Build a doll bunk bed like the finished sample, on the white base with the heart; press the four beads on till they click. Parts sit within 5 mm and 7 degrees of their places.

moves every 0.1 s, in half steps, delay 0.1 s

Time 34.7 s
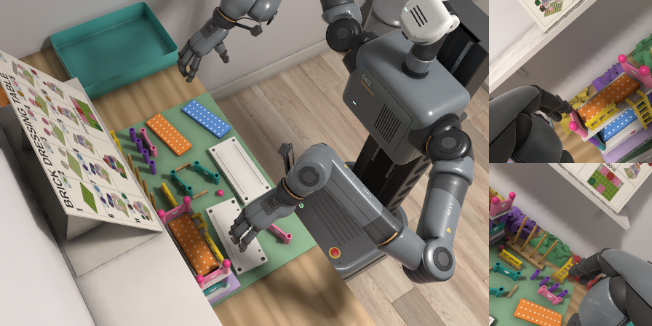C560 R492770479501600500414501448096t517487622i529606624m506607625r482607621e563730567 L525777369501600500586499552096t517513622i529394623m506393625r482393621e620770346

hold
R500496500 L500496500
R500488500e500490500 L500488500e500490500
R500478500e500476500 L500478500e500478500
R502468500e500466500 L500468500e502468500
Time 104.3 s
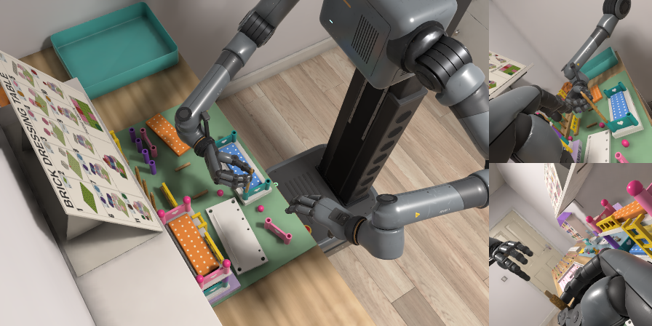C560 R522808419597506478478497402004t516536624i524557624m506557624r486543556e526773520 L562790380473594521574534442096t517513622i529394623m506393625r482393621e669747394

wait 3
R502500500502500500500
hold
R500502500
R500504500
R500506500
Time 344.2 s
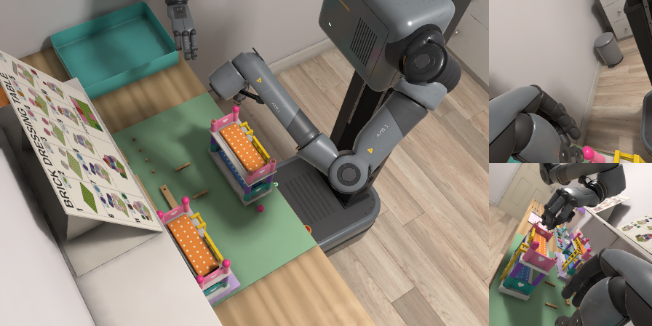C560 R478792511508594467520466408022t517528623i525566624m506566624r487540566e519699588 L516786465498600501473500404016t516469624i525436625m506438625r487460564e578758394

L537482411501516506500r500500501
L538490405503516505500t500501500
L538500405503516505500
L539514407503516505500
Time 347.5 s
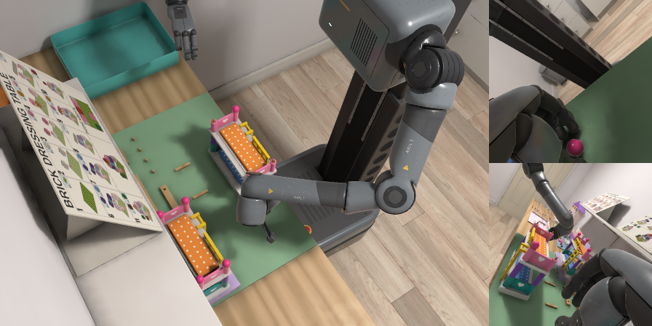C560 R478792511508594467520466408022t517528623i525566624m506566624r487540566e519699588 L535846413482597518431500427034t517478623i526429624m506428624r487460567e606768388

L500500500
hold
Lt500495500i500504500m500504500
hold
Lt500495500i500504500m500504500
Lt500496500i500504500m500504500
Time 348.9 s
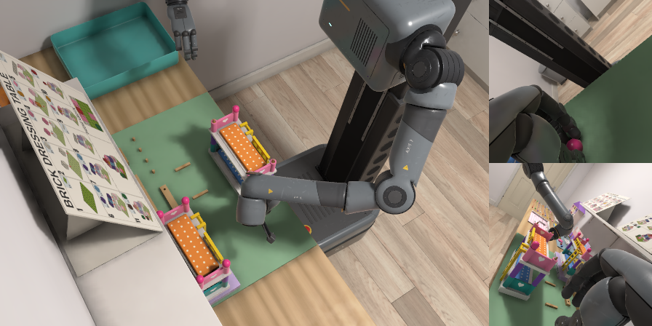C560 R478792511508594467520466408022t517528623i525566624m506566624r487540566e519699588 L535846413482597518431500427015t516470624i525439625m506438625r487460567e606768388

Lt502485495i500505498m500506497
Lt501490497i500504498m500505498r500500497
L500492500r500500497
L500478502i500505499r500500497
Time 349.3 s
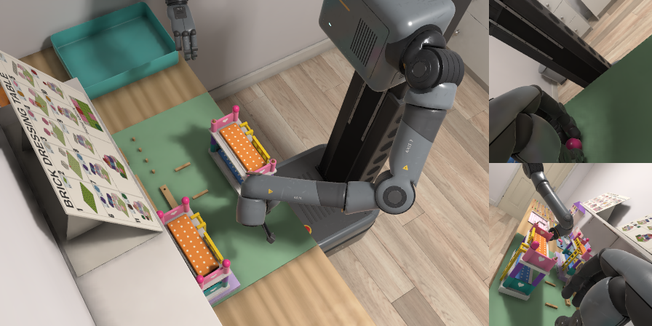C560 R478792511508594467520466408022t517528623i525566624m506566624r487540566e519699588 L535846413482597518431500427012t517467623i525439624m506438624r487460563e606768388

L506462501500496500500r500500497
L516448497502494500500
L531438494502492500500r500499497
L547428491500490500500t501490497m500506498
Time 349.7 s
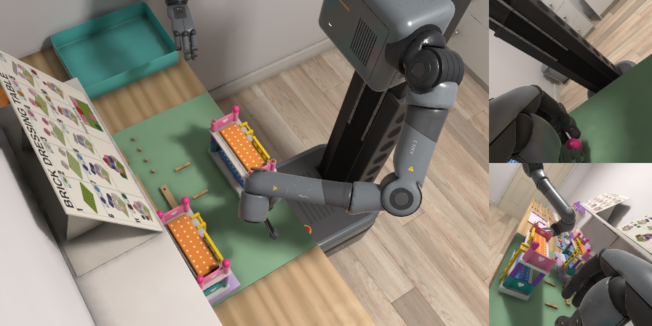C560 R478792511508594467520466408022t517528623i525566624m506566624r487540566e519699588 L537837412481597517434500425012t517467623i525439625m506438624r487460560e613765384

L555422491500490500500t501488497i500506498m500507498r500499498
L556418495502490500500t501487496i499507497m500507497r500499498
L541420502502490500500
L518424511502490498500t502486496i499507498m500508497r500499499
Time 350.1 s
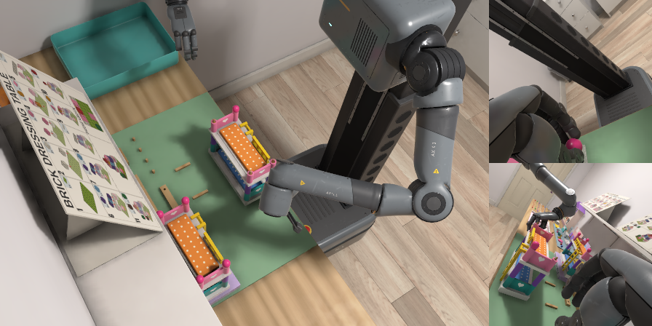C560 R478792511508594467520466408022t517528623i525566624m506566624r487540566e519699588 L547822410479597516439500421011t516466623i525440624m506438624r487458557e625760379

L494426522502490498500
L474426534500490500500
L464428544500490500500t502489497i500506498m500507497
L461434551502490500500t501491497m500506497
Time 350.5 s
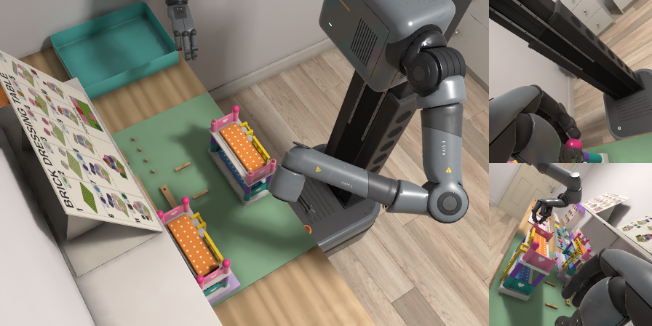C560 R478792511508594467520466408022t517528623i525566624m506566624r487540566e519699588 L546804416478597514446500416011t517466623i525440624m506438625r486458556e626756377

L467444549502492500500i500505499m500506498
L478458545502494500500
L491476536500494500500m500505498
L499498527500494500500
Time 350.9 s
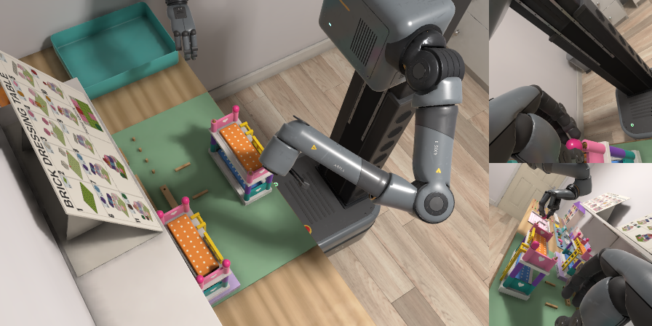C560 R478792511508594467520466408022t517528623i525566624m506566624r487540566e519699588 L540793426478597513451500413011t517467623i525440625m506438625r486458556e619757377

L501506516
L502504508
L500502502
hold
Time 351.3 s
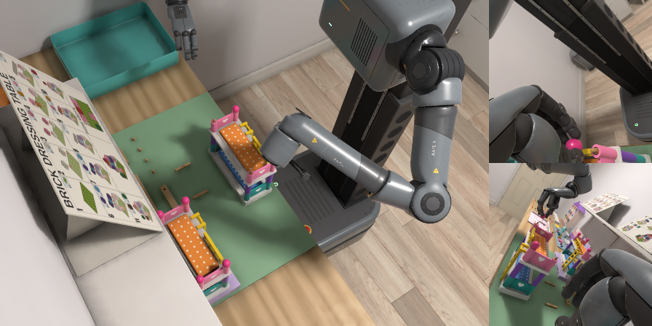C560 R478792511508594467520466408022t517528623i525566624m506566624r487540566e519699588 L540794429478597512453500412011t517467623i525440625m506438625r486458556e619757377

hold
L502502500
L502506498
L500510498
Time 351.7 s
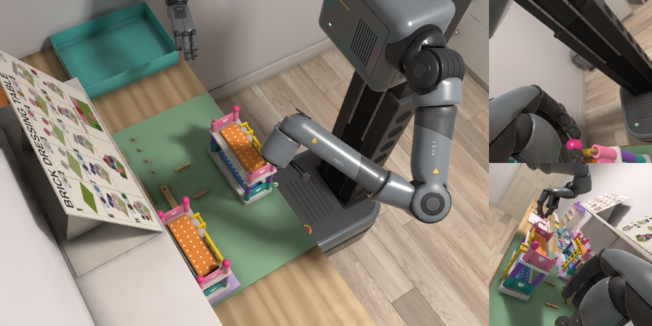C560 R478792511508594467520466408022t517528623i525566624m506566624r487540566e519699588 L541794429478597512453500412011t517467623i525440625m506438625r486458556e619758378

L500512498
L500512498
L502512500
L502512500
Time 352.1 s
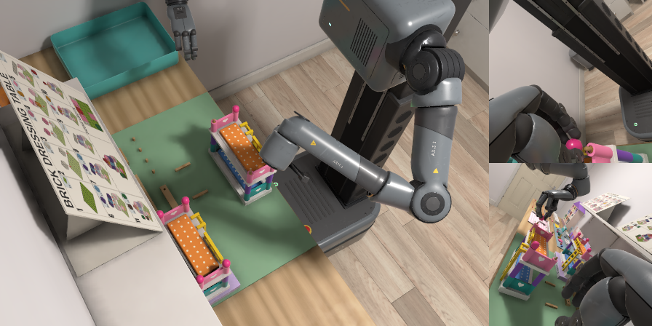C560 R478792511508594467520466408022t517528623i525566624m506566624r487540566e519699588 L541797428478597512453500412011t517467623i525440625m506438625r486458556e620758378

L502510498
L500510498
L500512500
L500512500
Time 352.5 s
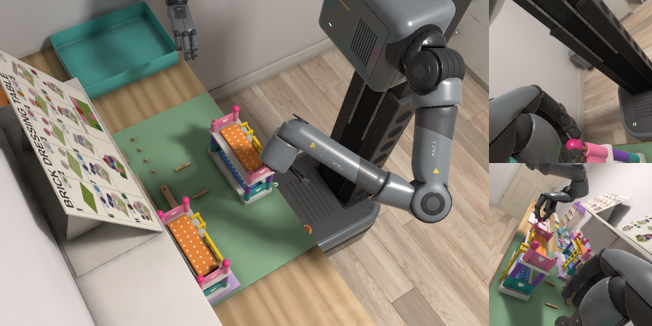C560 R478792511508594467520466408022t517528623i525566624m506566624r487540566e519699588 L541800428478597513453501412011t517467623i525440625m506438625r486458556e620759378

L500510500
L500510500
L500512500
L500510500
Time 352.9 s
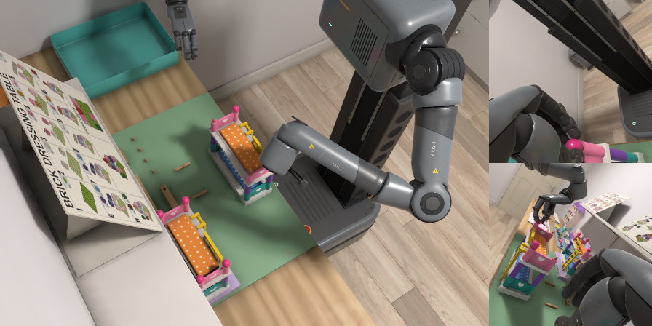C560 R478792511508594467520466408022t517528623i525566624m506566624r487540566e519699588 L541801428478597512453500412011t517467623i525440625m506438625r486458556e621759379

L500500500i500506497m500506497
Lt502488497
hold
Lm500506498
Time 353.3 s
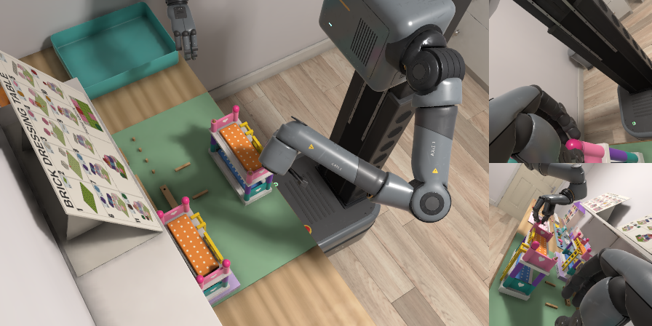C560 R478792511508594467520466408022t517528623i525566624m506566624r487540566e519699588 L540802428478597512453500412011t517467623i525440624m506439624r486458556e620759379

hold
L502500500
Lt501490497i500505499m500506498
Lt500496499i500502500m500502499
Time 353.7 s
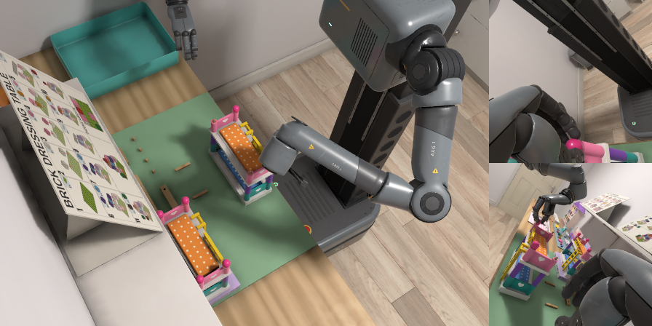C560 R478792511508594467520466408022t517528623i525566624m506566624r487540566e519699588 L541802428478597512453500412011t517467623i525440624m506439624r486458556e621759379

Lt500501500i500499500m500499500
Lt500501500
Lt500502500i500498500m500498500
Lt500502500i500498500m500498500
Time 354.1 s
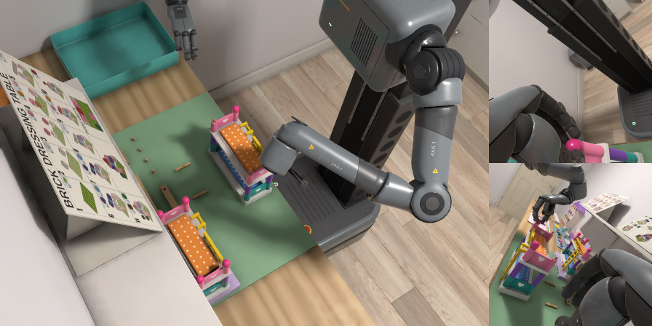C560 R478792511508594467520466408022t517528623i525566624m506566624r487540566e519699588 L541802428478597512453500412015t517469624i525438624m506437624r486458556e621759379

Lt500505500i500495500m500495500
Lt500505500i500495500m500495500r500501505
hold
Li500498500r500500506
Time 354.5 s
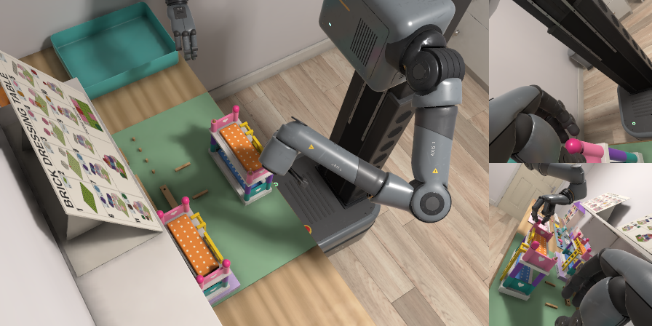C560 R478792511508594467520466408022t517528623i525566624m506566624r487540566e519699588 L541802428478597512453500412025t516474624i525433624m506432624r487459560e621759379

Li500499500r500501505
L498492502494500489500r500501505
L496482503487500476500
L493478504484500471500i500499500
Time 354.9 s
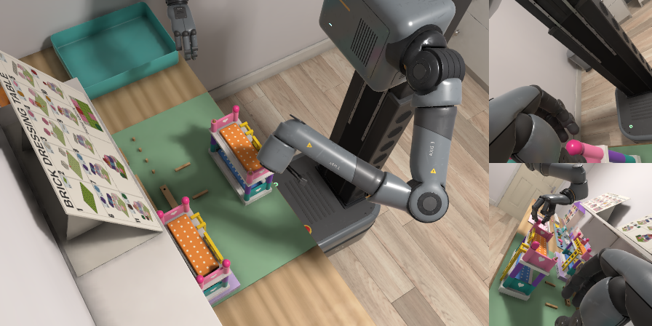C560 R478792511508594467520466408022t517528623i525566624m506566624r487540566e519699588 L541800428486599508453500412026t516474624i525432624m506431624r487459566e616759378

L493480504484500471500
L496486503488500480500
hold
L502498500
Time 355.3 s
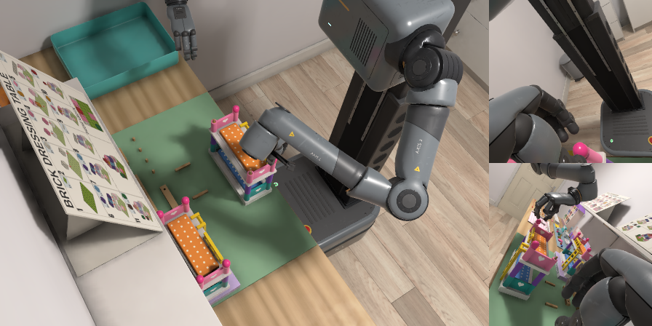C560 R478792511508594467520466408022t517528623i525566624m506566624r487540566e519699588 L540797429501600499452500412027t516475624i526431624m506431624r487459566e607757378

hold
Lt500498500m500501500
Lt500495500i500503500m500504500
hold
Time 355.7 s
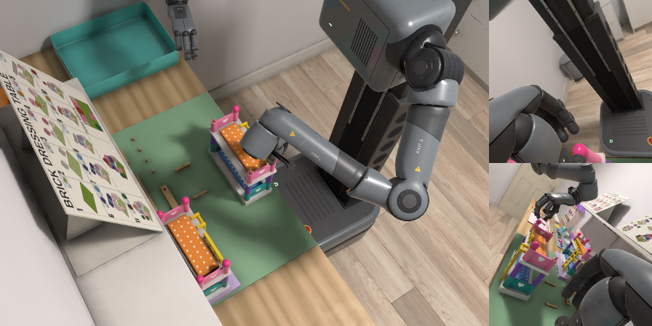C560 R478792511508594467520466408022t517528623i525566624m506566624r487540566e519699588 L540797429500600499452500412024t516473624i525432624m506433624r487459566e607757378

Lt500496500i500504500m500504500
Lt500496500i500504500m500505500
Lt500496500
Lt500496500i500504500m500505500
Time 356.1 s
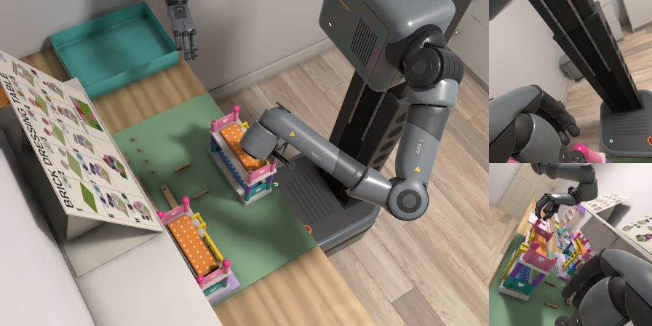C560 R478792511508594467520466408022t517528623i525566624m506566624r487540566e519699588 L540797429500600499452500412015t517468624i525436624m506438624r487459566e607757378

Lt500496500i500504500m500505500
Lt500496500i500504500m500505500
Lt500496500i500504500m500505500
Lt500496500i500504500m500505500
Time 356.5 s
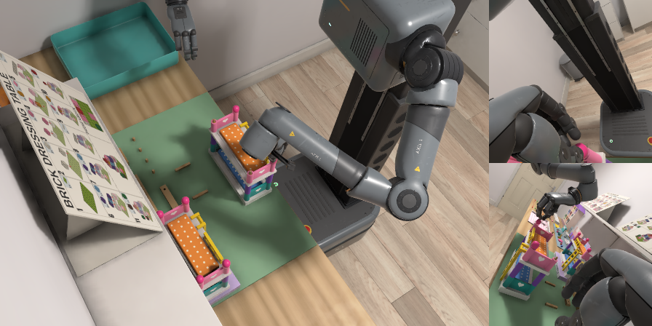C560 R478792511508594467520466408022t517528623i525566624m506566624r487540566e519699588 L540797429500600499452500412005t517463624i525441624m506443624r487459566e607757378

Lt500496500i500504500m500505500
Lt500496500i500504500
L500502500i500504500
L500504500t500498499i500501500
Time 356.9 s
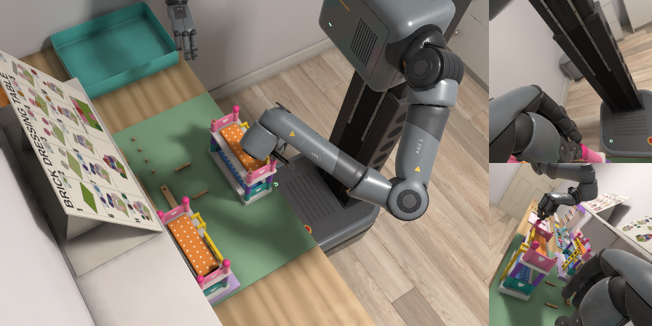C560 R478792511508594467520466408022t517528623i525566624m506566624r487540566e519699588 L540797428500600499452500412000t517459624i524446625m506448625r487459566e607757378

L500506500t501490496i500504498m500505497r500500499
L500506500t502481492i499509496m500509495r500500497
L500508500t502485494i499507497m500507496
L500510500t501491497i500504499m500504499r500500497
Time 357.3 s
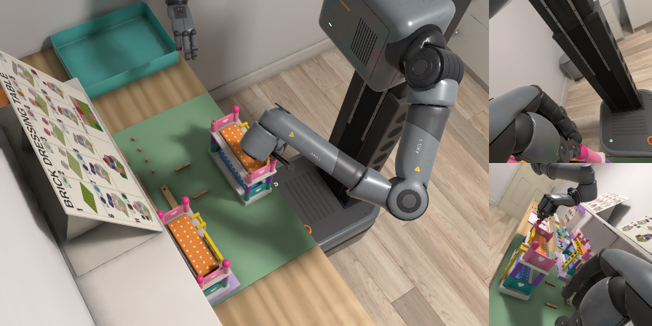C560 R478792511508594467520466408022t517528623i525566624m506566624r487540566e519699588 L540798429500600499452500412000t517456623i524447624m506450623r487459564e607757378

L502514500t502483494i499508497m500507497r500500497
L502518500t504476489i499512495m500510494
L502522498t503479490i499511495m500509495r500500497
L502524498t502485494i499508497m500507497
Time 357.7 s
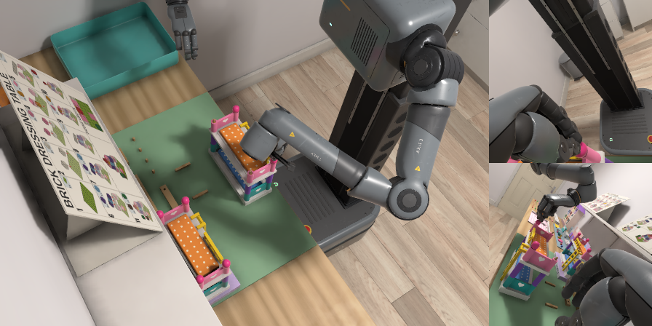C560 R478792511508594467520466408022t517528623i525566624m506566624r487540566e519699588 L540799429499600499452499412000t517455622i524446624m506451623r487459561e607757379

L502530500t502490496i499506497m500505498r500499498
L498502498500500500500t501495499i500504499m500502500
L499502496502500498500t501497499i500503499r500500501
Lm500501499r500500503
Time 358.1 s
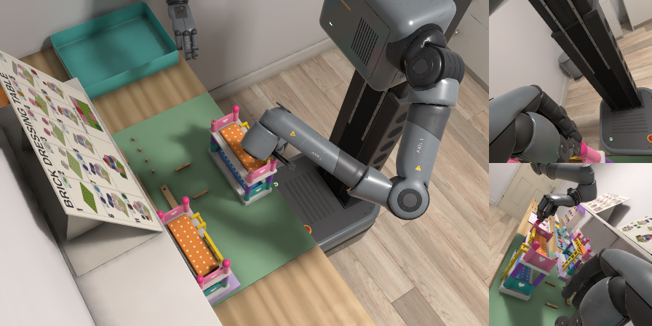C560 R478792511508594467520466408022t517528623i525566624m506566624r487540566e519699588 L540798429499600499452499412000t517456623i524446625m506451624r487459559e607757379

L502502500m500502499
Lr500500502
hold
L500500500500500498500
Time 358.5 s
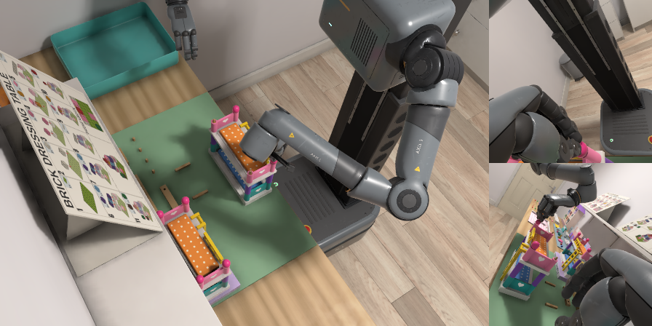C560 R478792511508594467520466408022t517528623i525566624m506566624r487540566e519699588 L540799429500600500452500412000t517457623i524446625m506451623r487459562e607757379

L500492500t500494498i500504499
L502480500m500501499
L502470502t501493498m500502499
L500466502t501492497i500504498e493478487
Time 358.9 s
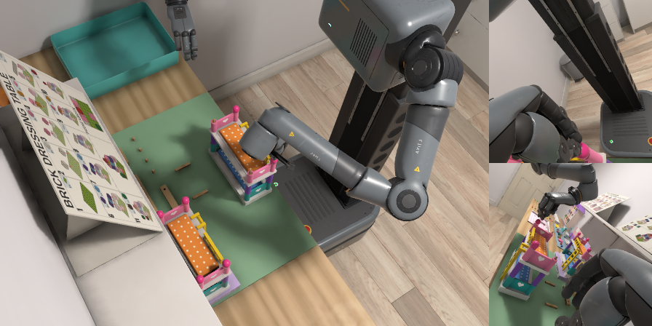C560 R478792511508594467520466408022t517528623i525566624m506566624r487540566e519699588 L540795429500600500452500412000t517457623i524446625m506450624r487459562e607756378

L500468500t501491497i500505498m500504498r500500499e493470483
L500474500t501490497e493474485
L500484500t501490496i500506498e496486491
Lt501489495i499507497m500505497r500500499
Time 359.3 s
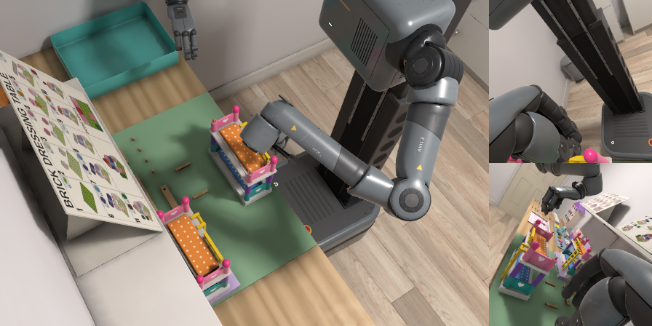C560 R478792511508594467520466408022t517528623i525566624m506566624r487540566e519699588 L540790429500600499452500412000t517456623i524446625m506450624r487459561e605752375

Lt501491496i500506498m500504498r500499498
Lt500499500i500502500m500501500r500500497
L498500500500498500500t500499500i500501500m500500501r500500498
L489498496500488502500t500503500i500498500m500496501r500500501
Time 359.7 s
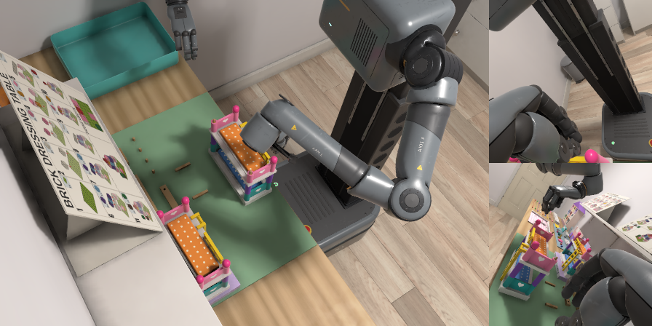C560 R478792511508594467520466408022t517528623i525566624m506566624r487540566e519699588 L540789429500600500452500412000t517457623i524446625m506450624r487459559e605751375

L478494492503476504500t500511500i501491500m500488501r500501505
L474498491503468505500t500517500i501485500m500482500r500501506
L469504490504464507500t500516500i501488500m500485500r500500506
L467508490504464507500r500500504
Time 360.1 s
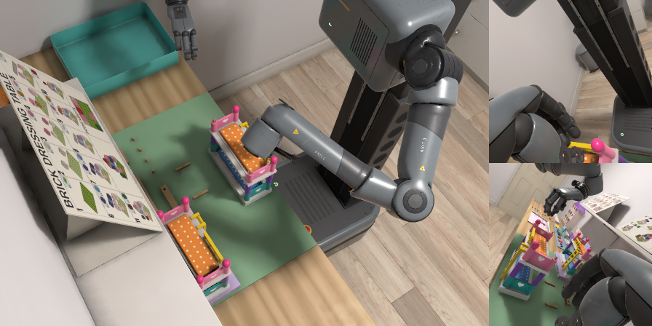C560 R478792511508594467520466408022t517528623i525566624m506566624r487540566e519699588 L535789427497600501473500404022t517471623i525433625m506434625r487460565e608752375

L467508488502464508500t500504500
L467510490502464508500
L468510492502464508500
L468512492502464508500
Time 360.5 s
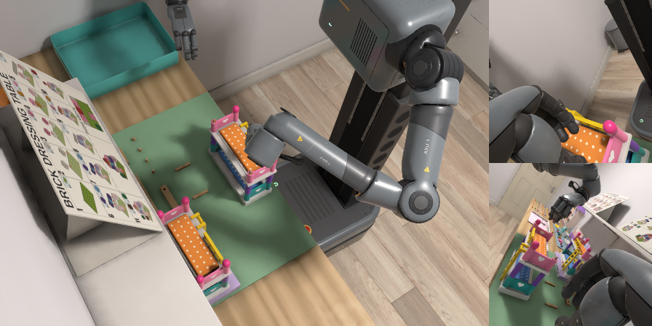C560 R478792511508594467520466408022t517528623i525566624m506566624r487540566e519699588 L528791425492600501497501400028t517475623i526431625m506431625r487460567e611753375

L467512490502464508500
L469512490499464506500
L470512492499464506500
L468512494500464508500
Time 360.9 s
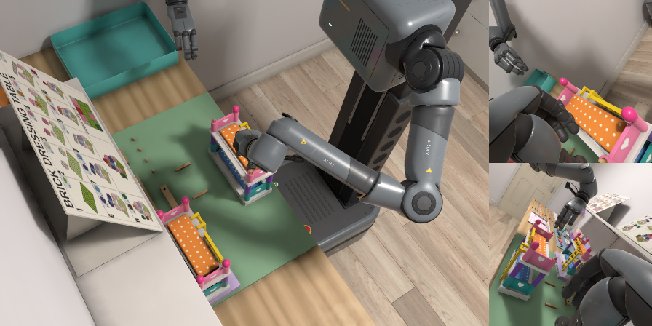C560 R478792511508594467520466408022t517528623i525566624m506566624r487540566e519699588 L521794423488599499524502403028t517475623i526431625m506431625r487460567e614756376

L468512492498464509500
L470514492498464509500
L470514492497466507500
L468514492497466507500
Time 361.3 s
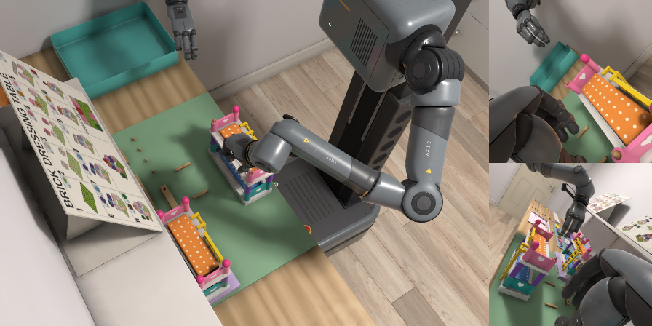C560 R478792511508594467520466408022t517528623i525566624m506566624r487540566e519699588 L513797421483598493552503414028t517475623i526431625m506431625r487460567e616760379

L468516492495464507500
L470516494495464507500
L470516494495464507500
L468516494495464505500
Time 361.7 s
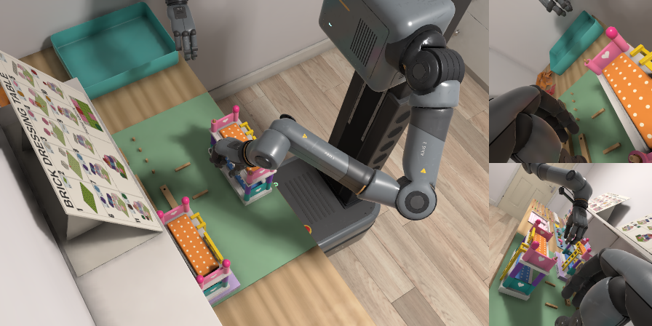C560 R478792511508594467520466408022t517528623i525566624m506566624r487540566e519699588 L506800419482597485573503432028t517475623i526431625m506431625r487460567e615766384

L468516494495464505500
L468516492495464505500
L468516492495464505500
L468516494495464505500
